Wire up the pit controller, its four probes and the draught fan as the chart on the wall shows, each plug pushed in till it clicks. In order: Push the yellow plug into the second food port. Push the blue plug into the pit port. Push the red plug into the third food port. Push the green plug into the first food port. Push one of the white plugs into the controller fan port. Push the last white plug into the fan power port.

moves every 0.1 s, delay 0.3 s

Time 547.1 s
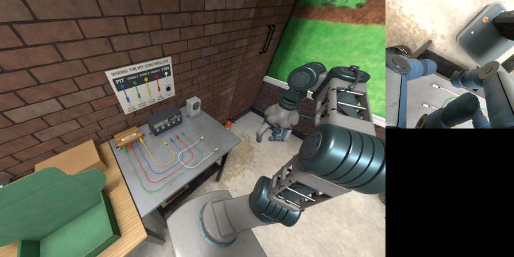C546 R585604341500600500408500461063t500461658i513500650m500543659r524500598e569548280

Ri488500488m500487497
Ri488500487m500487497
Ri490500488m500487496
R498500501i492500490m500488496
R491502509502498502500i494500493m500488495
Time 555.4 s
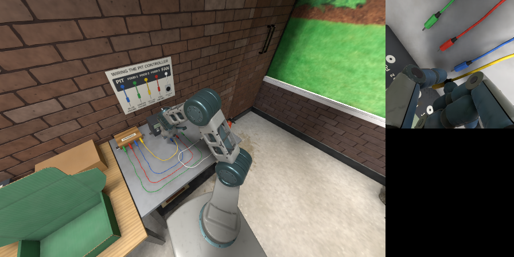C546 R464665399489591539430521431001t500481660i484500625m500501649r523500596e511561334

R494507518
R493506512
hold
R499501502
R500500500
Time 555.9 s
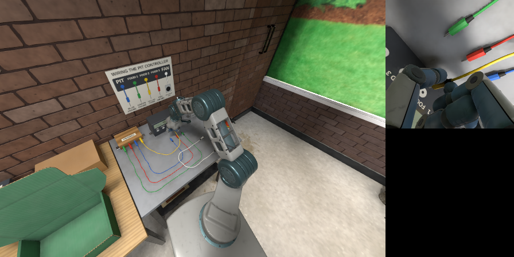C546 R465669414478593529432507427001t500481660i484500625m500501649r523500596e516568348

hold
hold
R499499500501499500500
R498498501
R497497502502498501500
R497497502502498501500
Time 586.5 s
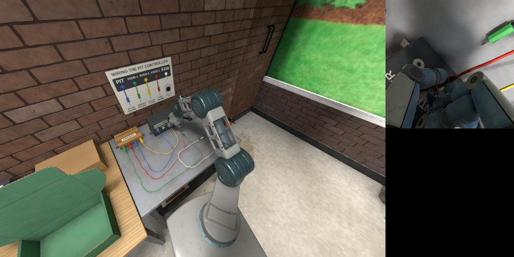C546 R468668428476589540424509435002t500481659i484500625m500502649r523500596e515570353

R497501499t500523487r499500509
hold
hold
Rt500503498r500500503
Rt500492498m500506504r500500504
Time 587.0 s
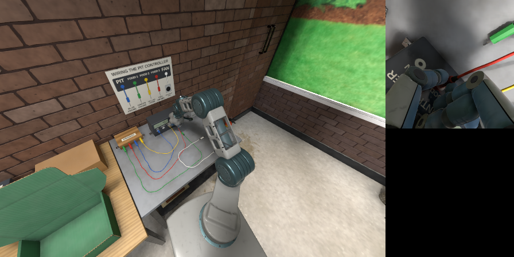C546 R468668428476588541424509435001t500484659i485500626m500504650r524500596e516569352

R496501499500499500500t500491498m500508505r500500506
Rt500491498m500512507r499500508
R498500500t500492497m500509505
Rt500487500m500502502r498500509
Rt500484501m500498499
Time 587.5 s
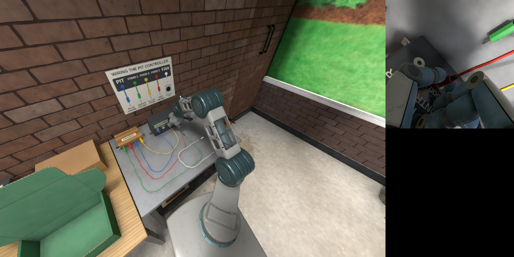C546 R468668428475588541425509435010t500478658i485500626m500507652r524500596e516569352

Rt500488502m500496498r498500509
Rr498500510
hold
Rm500499500r497500510
hold
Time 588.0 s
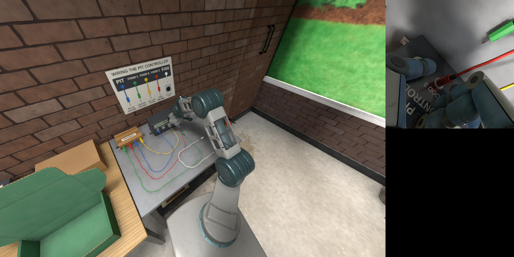C546 R467668428475588541425509435035t500458657i485500626m500512655r523500597e516569352

hold
R501492497
R505484493500500499500
R512481484502501496500t500501500r499500508
R516484477504502492500t500502500m500500502r500500504
R516490474506503488500t500503499m500498501r501500502
R515498474507503486500t500503500m500498502
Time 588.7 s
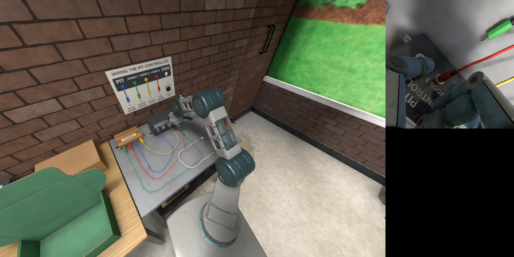C546 R468665426475588541425509435035t500457658i484500626m500510655r523500597e518567350

R514505475508504485500t500502500m500499502r501500502
R513510477508504484500m500500501
R510517481507504484500
R508523486506504486500
R505523492505503490500
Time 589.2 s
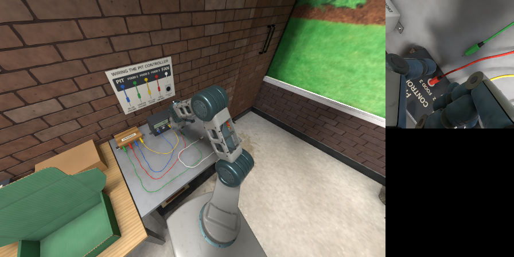C546 R477661414494585552426531440030t500460658i484500626m500509657r523500596e516560338

R502519496503502494500
R501511498501501497500
hold
hold
hold
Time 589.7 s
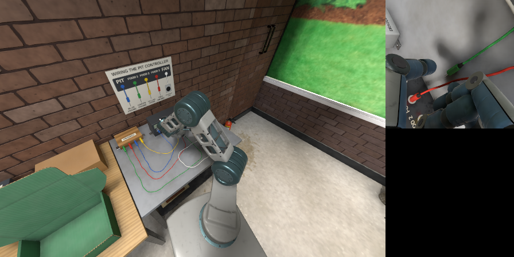C546 R481671408514579559431551448030t500461658i484500626m500509657r523500596e502565337

hold
Rm500491494
hold
Rm500492494
Rm500494495
Rm500495495
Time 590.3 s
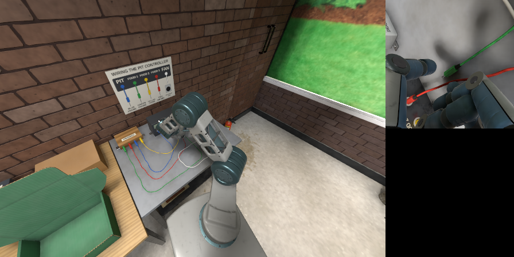C546 R481672408515579559431551449025t500461658i484500626m500505654r523500596e500566337

Rm500495495
hold
hold
Rm500498498
hold
hold
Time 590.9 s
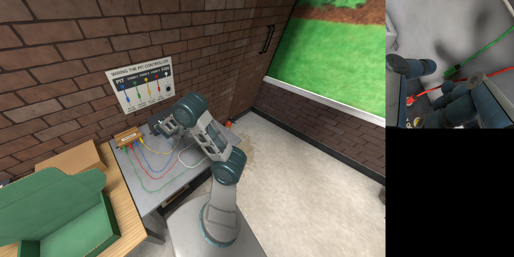C546 R481672408515579559431551448017t500461658i484500625m500496647r523500596e501566337

R505500507
R511501514500499500500
R515502518
R514504517500499500500
R509509512
R504514506500499500500
R495513497
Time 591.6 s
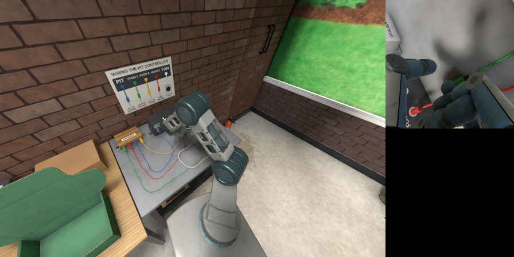C546 R485672413514579560432551448017t500461658i484500625m500496647r523500596e503566340

R488509489
R484504484
R486503484e491503491
R492506487
R500509491
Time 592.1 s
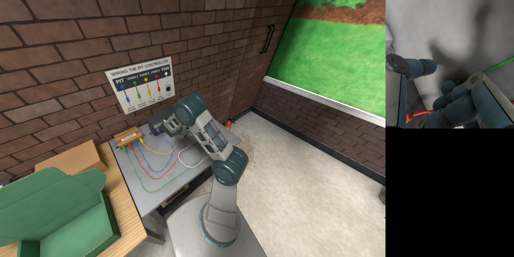C546 R484678413513579560433551447017t500461658i484500625m500496647r523500596e501569343

R502509496
R502507499
R501505500
hold
hold
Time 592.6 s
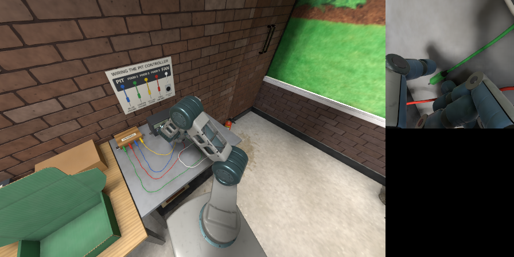C546 R482681408513579560432551447017t500461658i484500625m500496646r523500596e497571340

hold
Rt500508503m500491491
hold
Rt500510502
Rt500514499m500491491
Rt500516497
Rt500517496
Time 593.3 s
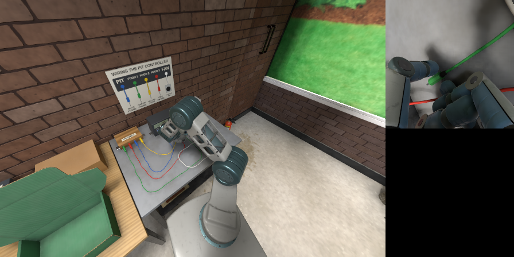C546 R482682408513579560432551447009t500466660i484500624m500494644r523500595e497572341

Rt500519495m500489490
Rt500521492
Rt500525488
Rt500525488m500488489
R500503499t500525488
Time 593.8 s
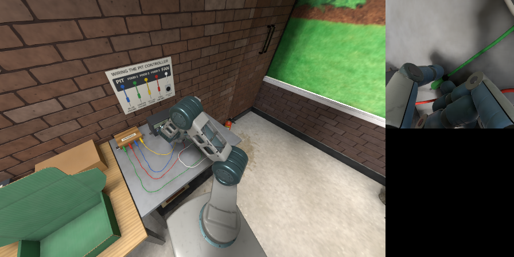C546 R482681408514579560432552448002t500475662i484500624m500495644r523500595e497572341

Rt500525488
hold
R500502499
R500499498
R501493498
R503486498
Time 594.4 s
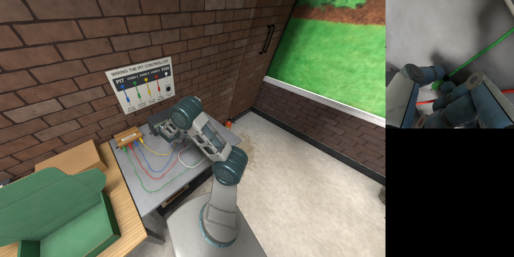C546 R482681408514579560433552448001t500476662i484500625m500496644r523500596e497572341

R504476499499499501500
R505465499497498504500
R500459498493497507500
R490459496489496510500
R476467494487494512500
